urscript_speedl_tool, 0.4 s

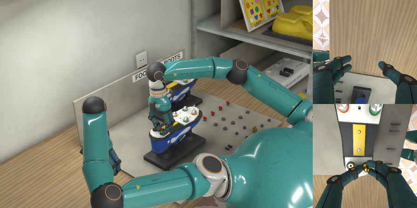R -27 906 1371, 4 100 -2, 79 -4 -62, 8, tips 0 -13 145, 12 12 146, -12 14 147. L -219 899 1138, 1 100 1, -82 0 58, 62, tips 0 40 145, 12 -39 146, -12 -39 147. Base. Camera 1076, -3 50 86, 100 5 0

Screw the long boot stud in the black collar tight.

speedl(in_tool([-0.003, 0.006, 0.001, -0.01, 0.07, -1.40]), a=5) # right
rq_move(223) # right
set_thumb([0.000, -0.016, 0.004]) # right
set_index([0.000, 0.014, 0.002]) # right
set_middle([0.000, 0.017, 0.002]) # right
speedl(in_tool([0.000, 0.000, 0.000, 0.00, 0.00, 0.00]), a=5) # left
rq_move(128) # left
set_thumb([0.000, 0.000, 0.000]) # left
set_index([0.000, 0.000, 0.000]) # left
set_middle([0.000, 0.000, 0.000]) # left
set_base([0.000, 0.000, 0.000])
